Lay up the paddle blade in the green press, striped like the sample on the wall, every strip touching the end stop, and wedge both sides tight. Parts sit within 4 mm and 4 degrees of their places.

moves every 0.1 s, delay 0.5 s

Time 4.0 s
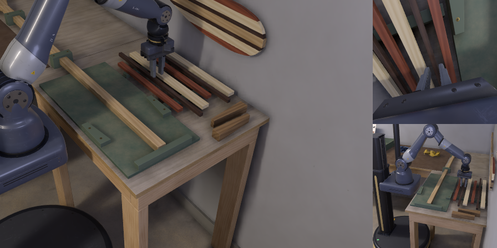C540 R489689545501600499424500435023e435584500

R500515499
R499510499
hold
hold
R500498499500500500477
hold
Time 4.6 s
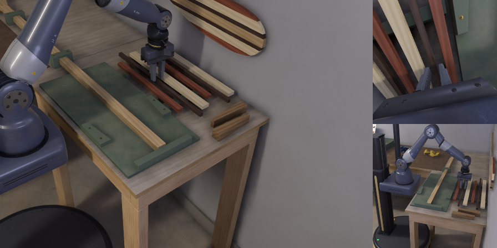C540 R489695545501600499424500435023e438586502

hold
hold
hold
hold
R499483499
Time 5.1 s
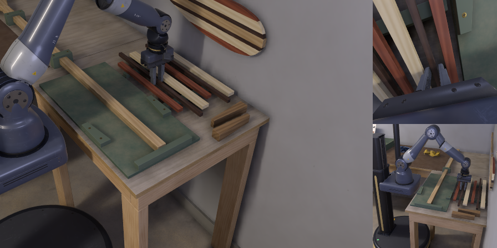C540 R489697545501600499424500435017e438587502

R497469497
R487473486
R475486474
R467494466
R464497463
R462500461
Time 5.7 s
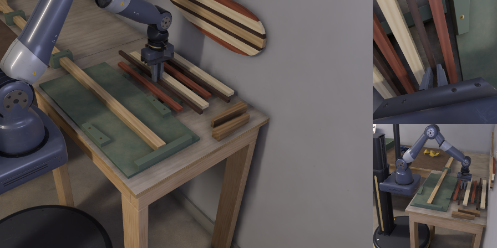C540 R489690545501600499424500435013e436584500

R463502461
R463503461
R462503461
R463503462
R465503464
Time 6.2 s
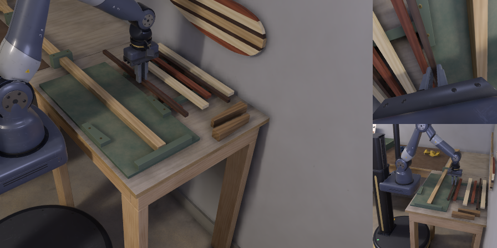C540 R475687529501600499424500435013e426574490

R472502471
R481501480
R490501489
R495501495
hold
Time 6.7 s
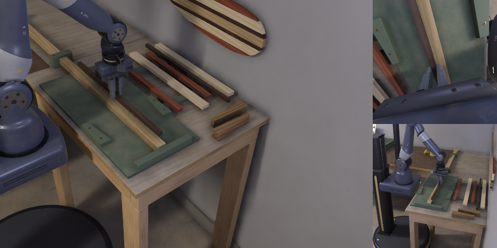C540 R454689506501600499424500435013e409566474

R500499499
hold
hold
hold
hold
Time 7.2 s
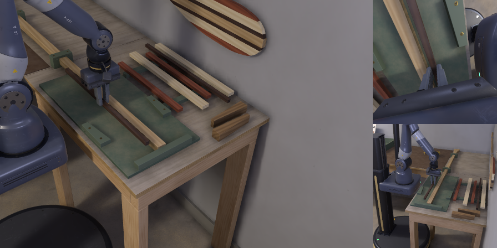C540 R448689500501600499424500435013e405565471

hold
R500500500
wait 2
R501510500501500500500
R501520500
R502520498
R503513495
R505507493
R506503492
R506501492
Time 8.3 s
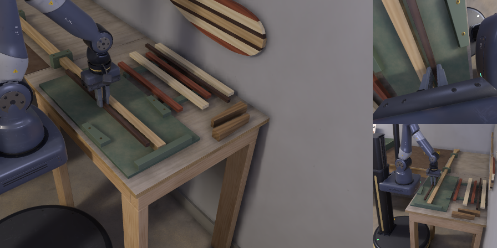C540 R449692500501600500424500435013e406565472

R506501493501500501510
R504501496500500501504
hold
R500499499
hold
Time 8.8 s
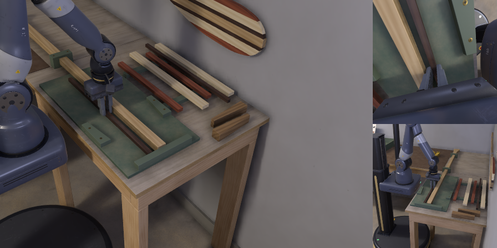C540 R451698497501600499424500435013e413567475

hold
R500500500
hold
hold
R500482500
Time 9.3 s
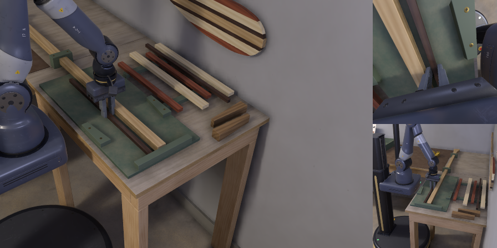C540 R452698496500600499424500435017e414567475

R502466502
R511471514
R523485527501500500525
R531495535
R534498539
R534501540
R534502540
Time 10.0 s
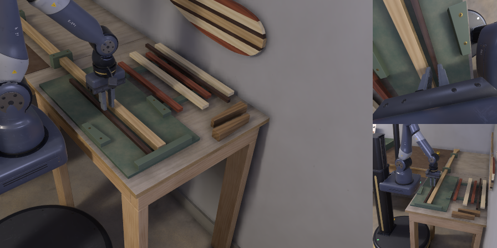C540 R453689497501600500424500435017e408565471

R535503540
R534503539
R534503539
R534502539
R534502539
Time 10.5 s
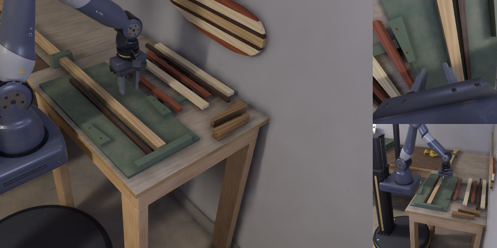C540 R471687520500600500424500435042e421571484

R532503537
R525502529
R517501520
R509500510
R504500504
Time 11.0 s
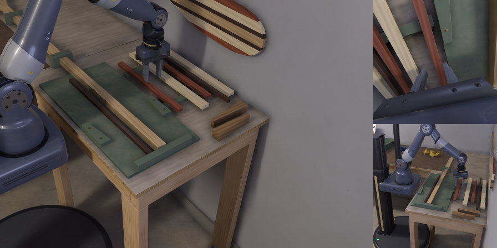C540 R487688540500600500424500435042e433580495

hold
R500499499500500500500
R500499499
hold
hold
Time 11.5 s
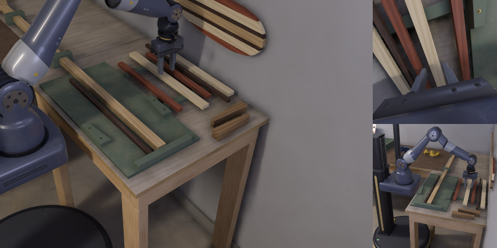C540 R497689553500600500424500435042e441590504

hold
hold
R499498499
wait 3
R499506498
R499513497
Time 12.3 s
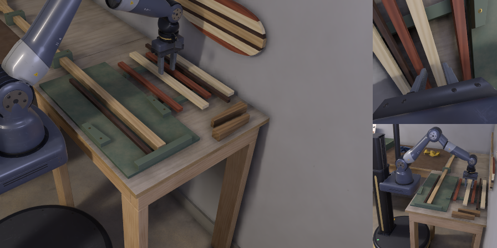C540 R498689553500600500424500435042e441590505

R499517497
R499515498
R499509499
hold
hold
R500499499500500499460
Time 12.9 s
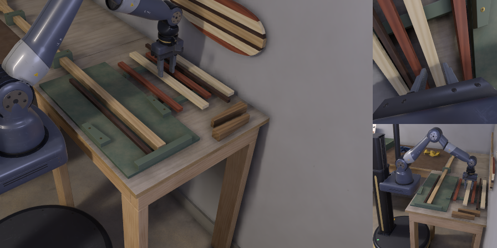C540 R497693552500600500424500435042e442591505

R500499499500500500460
R499499499500500500462
hold
hold
hold
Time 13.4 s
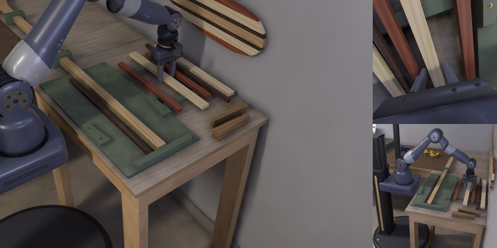C540 R497697552500600500424500435042e443593506

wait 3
R500483499
R498469497
R488472486
R476485473
R469493466
R466496462
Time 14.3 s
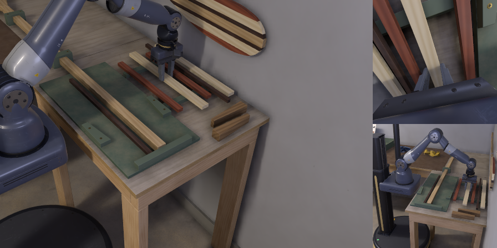C540 R497696552500600500424500435029e442592505

R466499461
R466501461
R466502461
R465502461
R465501461
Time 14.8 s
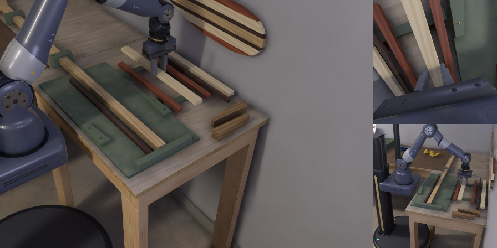C540 R489686542501600500424501435029e434581497

R466501461
R465502460
R465502461
R466502462
R468502464
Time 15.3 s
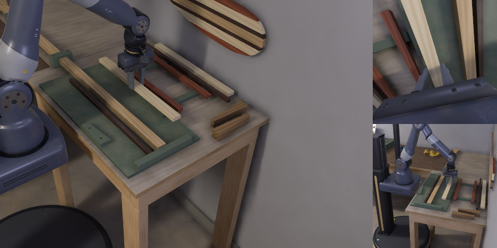C540 R471687521501600500424501435029e421571484

R474501471
R483501480
R491500489
R496500495
R498500498
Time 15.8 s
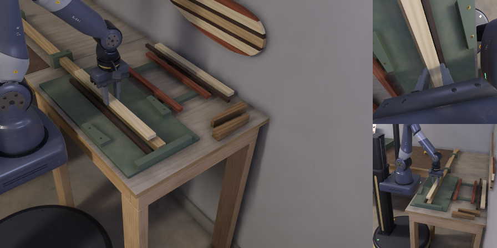C540 R453689499501600500424501435029e407565471

hold
hold
hold
hold
hold
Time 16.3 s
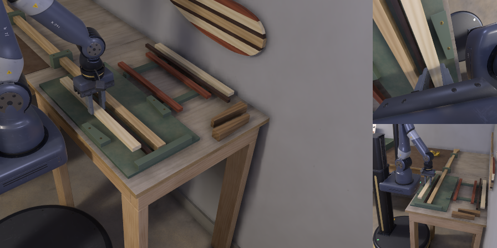C540 R445689489501600500424500435029e399564466

hold
R501500501
hold
R501500500
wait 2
R500510499
R501520499500500501500
R502519497
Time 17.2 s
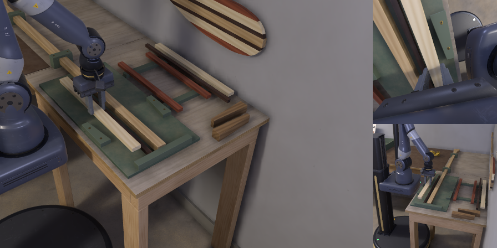C540 R445689490501600500424500435029e399564466

R504513495
R505507494
R506503493
R506501492
R506501492500500500510
R504500495501501500504
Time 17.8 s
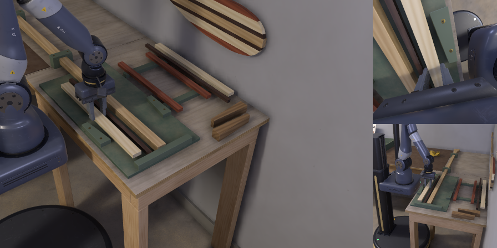C540 R446696489499600500424499435029e407565470

hold
R499500500500500500500
hold
hold
hold
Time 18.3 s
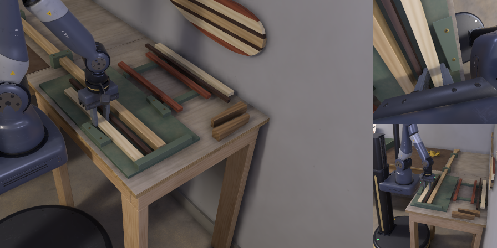C540 R449698485500600500424500435033e411566470

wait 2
R500490500
R497482499
R478485494
R460496490499500500500
R464507496
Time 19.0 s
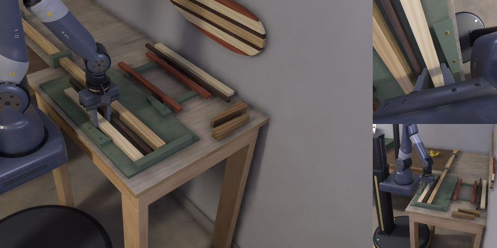C540 R449698485500600500424500435033e411566470

R479514505
R500512512
R515507516
R519503514
R515500510
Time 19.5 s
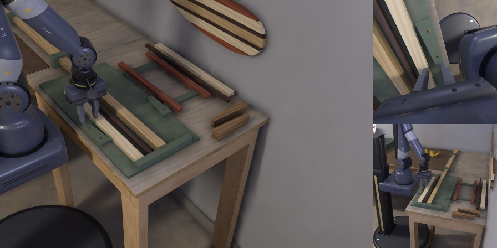C540 R437694482501600499424500435033e397563464

R508499505
hold
R501500500
hold
hold
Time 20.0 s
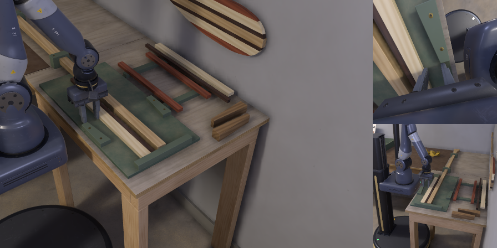C540 R441698489500600499424499435033e405565470

R499500498
R497497496
R497482497
R500468501
R507473515
R516486530
R522495539
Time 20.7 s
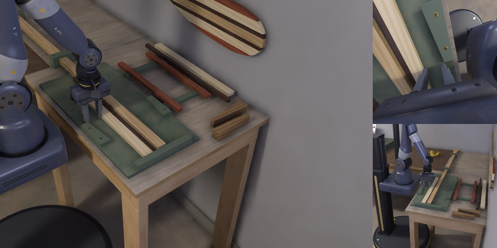C540 R441698489500600499424500435033e407565470

R525497543
R525500545
R524502544
R524503544
R524503544
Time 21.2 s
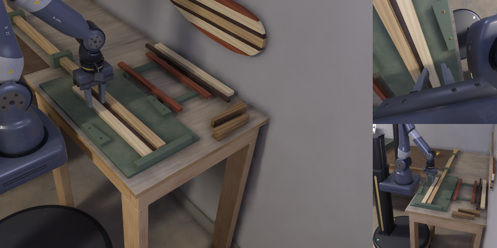C540 R445687498500600499424500435033e398564466

R525503545
R525503544
R524503543
R523503542
R518502533
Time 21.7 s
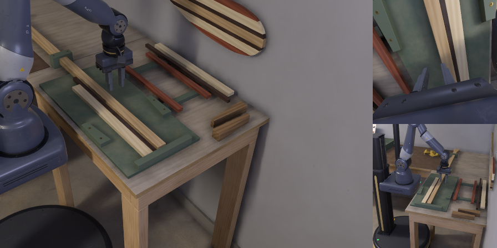C540 R459687525500600499424499435033e415569484

R512501521
R506500511
R503499505
R501499501
hold
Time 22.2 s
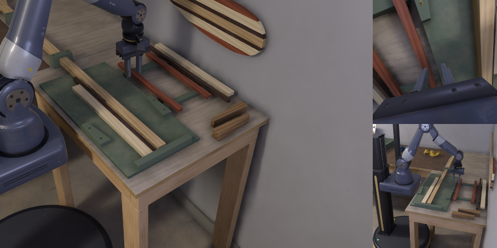C540 R470689547500600499424499435033e425578499

hold
hold
hold
hold
hold
R499499499
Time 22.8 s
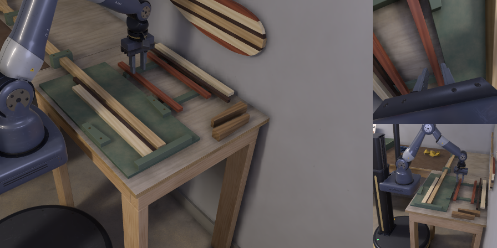C540 R472689551500600499424500435033e427580501

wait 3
R500507499
R500514499
R500517499
R499516499
R499510499
hold
R500499499
R500499499500499500467
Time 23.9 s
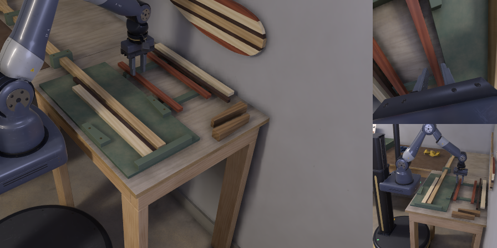C540 R472692551500600499424500435033e428581502

hold
hold
hold
hold
hold
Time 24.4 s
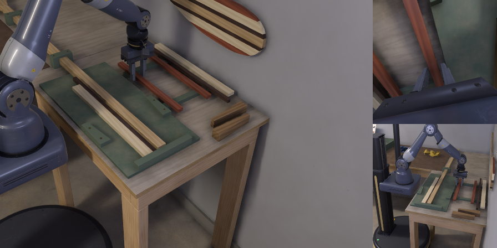C540 R472697551500600499424500435033e429582504

R500483499
R498469497
R491472485
R483487471
R478494463
R474496459
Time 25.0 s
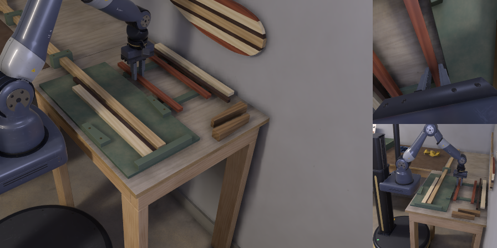C540 R472696551500600499424499435021e429582504

R474499458
R474501457
R475502458500501500500
R474503457
R474503458
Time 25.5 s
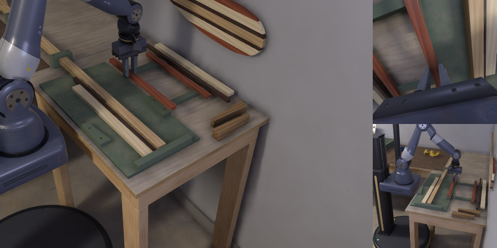C540 R463687536500600500424500434021e419572490

R475502458
R475502459
R476502461
R481502469
R487501479
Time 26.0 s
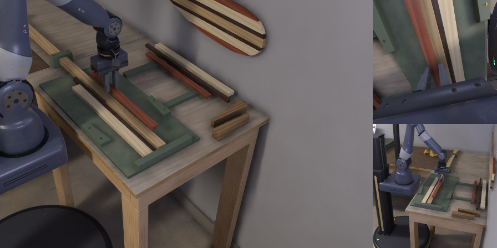C540 R451688515500600500424500435021e410567479

R493501488
R498500494
hold
hold
R500500500
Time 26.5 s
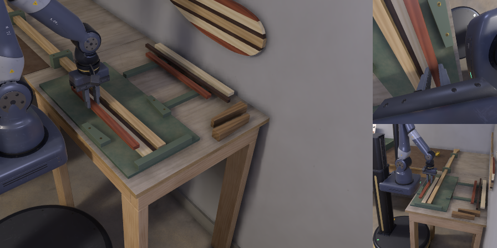C540 R439689494500600500424500435021e397564466

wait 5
R500500500
hold
hold
hold
R501510500
R502519499500499500500
R503519497
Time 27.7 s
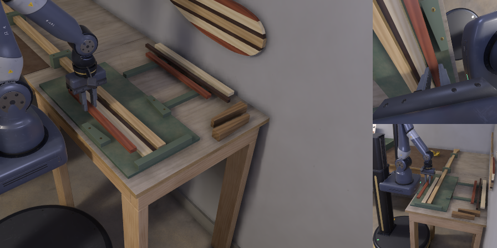C540 R439690493500600500424500435021e397563465

R503513496
R504507494
R506503492
R506501491
R506501493500500500510
R504500496500500500504
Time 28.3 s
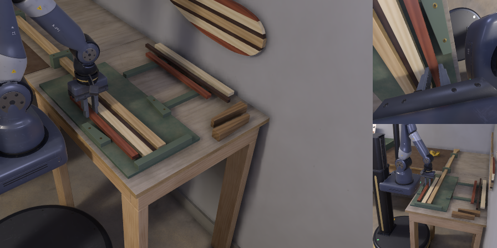C540 R440697492500600500425500434021e405565470

hold
hold
hold
hold
hold
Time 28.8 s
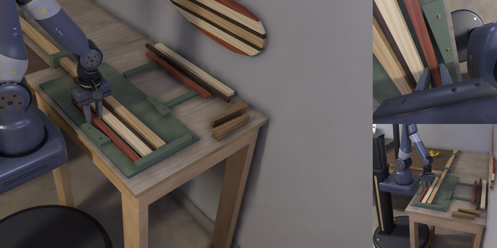C540 R443698489500600500425500434027e407565470

R500481500
R502465502
R512470512
R524486524500500500497
R533494533
R536497536
R537499538
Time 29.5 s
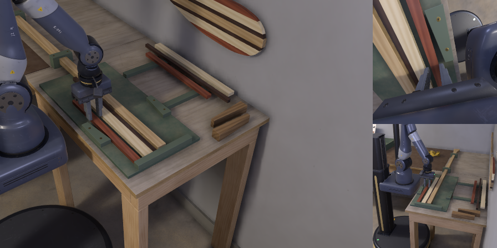C540 R443690489501600500425500434025e399564466

R536501536501500499500
R535502536
R536502537
R536502537501500499500
R536502536
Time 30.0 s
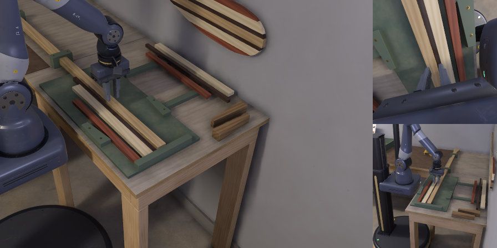C540 R457686505500600499425500434022e407565472

R536502536501500499500
R536502537501500499500
R535501536
R536501537501500499500
R537502537
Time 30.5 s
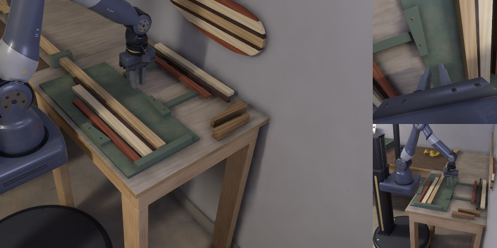C540 R476687526501600500424501434022e423572486

R536502536501500499500
R536502536
R534501535501500499500
R526501527
R518500518
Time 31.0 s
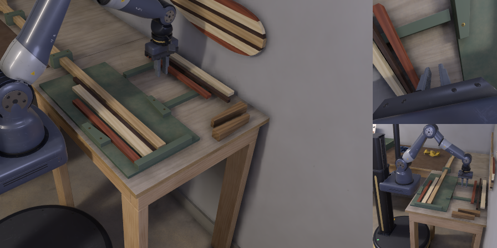C540 R495688547502600501424502435022e437584499

R510499509501500499500
R504499504
R501499501
hold
hold
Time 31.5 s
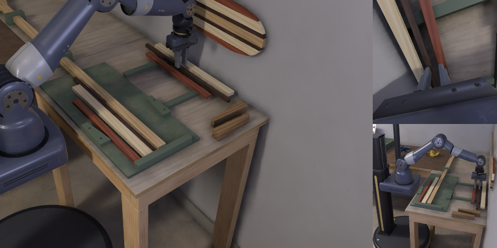C540 R511689565503600501424503435022e448602511

R500499499
hold
hold
hold
hold
hold
R499499498
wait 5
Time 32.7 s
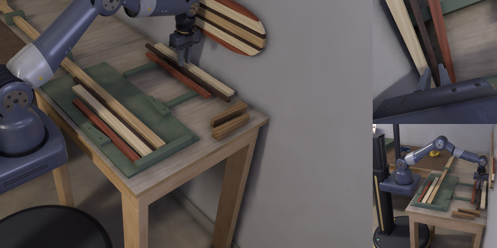C540 R513689567503600502424504435022e450605513

hold
R500506499
R501514498501500499500
R501518498
R500515499
R500509500
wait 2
R499499499500500500478
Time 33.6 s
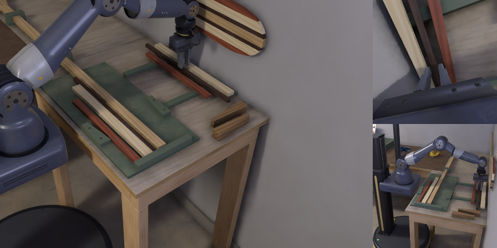C540 R514692566504600502424505435022e450606513

hold
hold
hold
hold
hold
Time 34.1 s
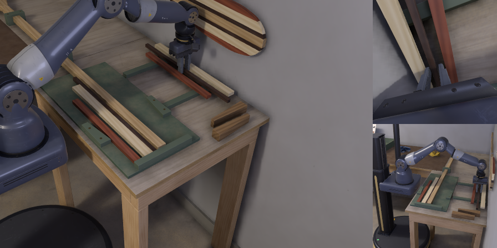C540 R514697566504600503424505435022e451608513

R500486499
R497475497
R486476486
R473487474500500501500
R466493465
R462497462499500501500
